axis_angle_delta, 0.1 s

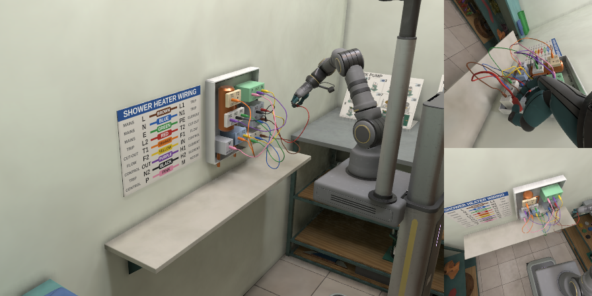R 479 -186 280, 42 -4 -91, 18 98 4, 1, tips 13 29 90, 17 48 92, 5 38 53. Base. Camera -478 1497 835, 59 -72 -37, -77 -63 1

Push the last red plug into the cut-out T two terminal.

position: -2.9 4.2 4.9; rotation: 0.20 0.43 0.88 6.3; gripper: 0.0; thumb: 0.4 1.2 -0.5; index: 0.1 -1.1 -0.8; middle: 0.0 0.0 0.0
base: 0.0 0.0 0.0
